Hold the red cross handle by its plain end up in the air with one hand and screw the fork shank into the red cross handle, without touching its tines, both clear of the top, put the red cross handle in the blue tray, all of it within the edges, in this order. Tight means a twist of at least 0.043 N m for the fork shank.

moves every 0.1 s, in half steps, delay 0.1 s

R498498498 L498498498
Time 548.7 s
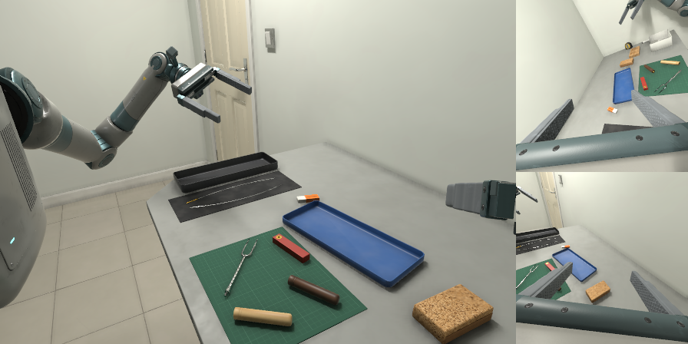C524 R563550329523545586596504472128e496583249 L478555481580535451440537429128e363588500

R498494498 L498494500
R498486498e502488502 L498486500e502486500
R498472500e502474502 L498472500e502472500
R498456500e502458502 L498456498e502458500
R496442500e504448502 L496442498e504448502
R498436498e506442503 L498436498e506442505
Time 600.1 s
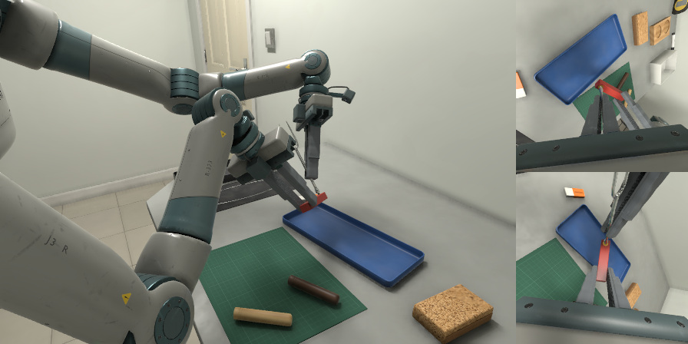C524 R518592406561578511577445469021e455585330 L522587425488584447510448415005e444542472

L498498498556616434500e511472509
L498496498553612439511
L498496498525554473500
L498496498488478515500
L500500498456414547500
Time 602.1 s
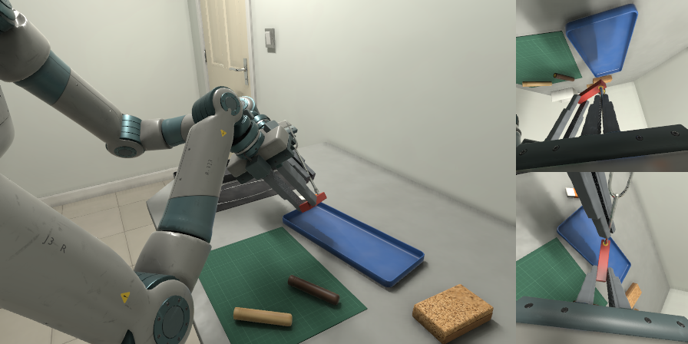C524 R517592406561579511577445469021e455585330 L521586425553541426584488553005e400572476

L502498496551602443500
L498496496555612436500
L496494496558616434500
L494494495558616434500
R496496498500498502500 L496496496560618434500
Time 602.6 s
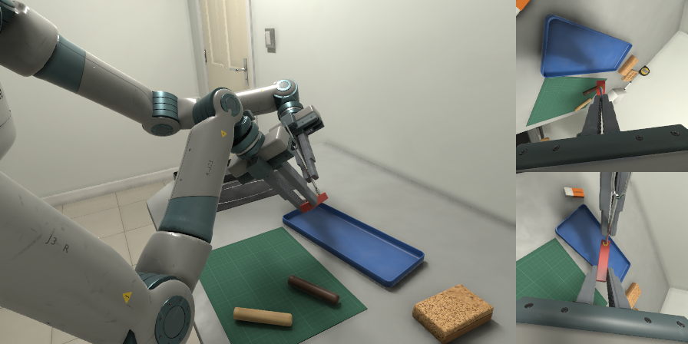C524 R518592406561578511577444468021e455585330 L522587425510557419579445472005e427557476

L496496498560618434500e596422472
L498496498558618434500
L498498498558616434500
L498498498558616434500
L496498498558616434500
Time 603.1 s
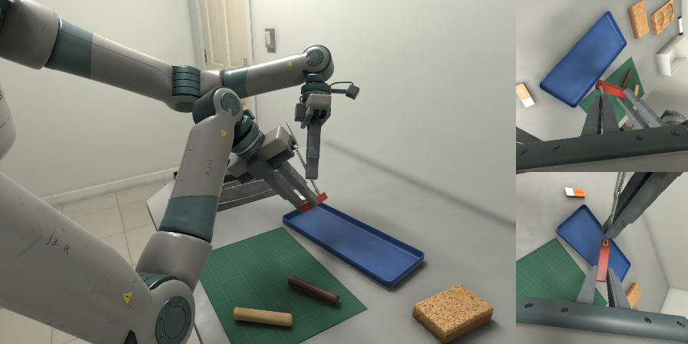C524 R518592406561579511577445469021e455585330 L522587425489588455494454411005e446541472

L498498498557616436511
L498498498532568463500
L498498498495492506500
L498498498461424544500
L500498498445392560500e505530472
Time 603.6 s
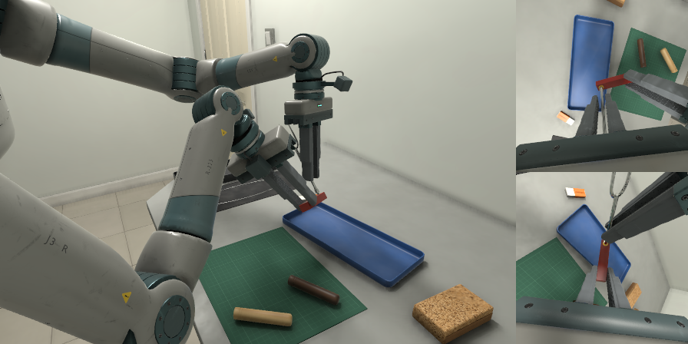C524 R517592406560579511578445469021e455585331 L522586425498598481445483419016e447536474

L498498496440384566500
L498498496442384566500
L496498496443384564500
L498496498445384564500
L496498500443384564500
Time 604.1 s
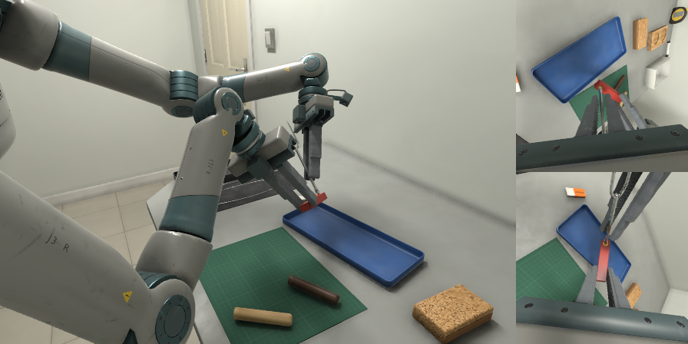C524 R518592406560579511578445469021e455585330 L522587425492575434538441429016e444544472

L498498500443384564500
L498498498442384566500e372596512
L498498498442384566500
L498496496443390562500
L498496498448398555500
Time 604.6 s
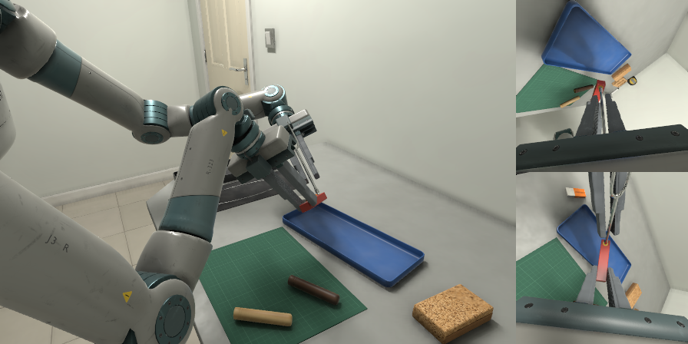C524 R518592406560579511578445469021e455585330 L522587425531547417592464514016e419562476

L498496498455410547500
L498496498468438533500
hold
hold
hold
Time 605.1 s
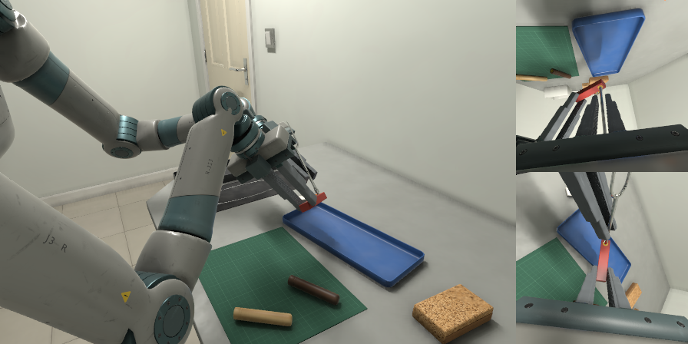C524 R517592406560579511578445469021e455585330 L521586425559540430577497564016e398572476

hold
R498498498 L499498494516530484484e539490496
L499498494530560467500
L500496496544588453500
L500498496551602443500
